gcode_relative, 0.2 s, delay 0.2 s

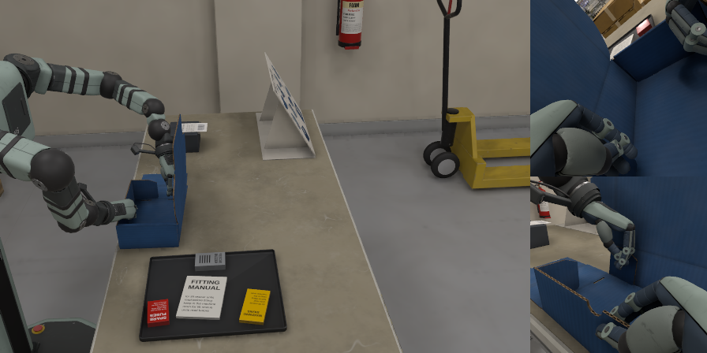R 379 -30 59, -17 72 -67, 95 29 7, 0, tips 18 37 103, 17 46 104, 7 45 105, -10 39 101. L 503 59 60, -5 -20 -98, -51 85 -15, 0, tips 11 -52 98, 17 -40 103, 4 -35 101, -10 -38 101. Base. Camera 747 -1432 975, 3 86 -50, 100 -4 -1

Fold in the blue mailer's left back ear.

T2 G91 G1 X-3.3 Y37.3 Z-0.9 A-0.4 B-3.2 C-0.9 S0.0
T2 M100 (thumb) -0.7 8.1 3.9
T2 M100 (index) 0.9 -4.4 0.9
T2 M100 (middle) -1.0 -1.9 0.8
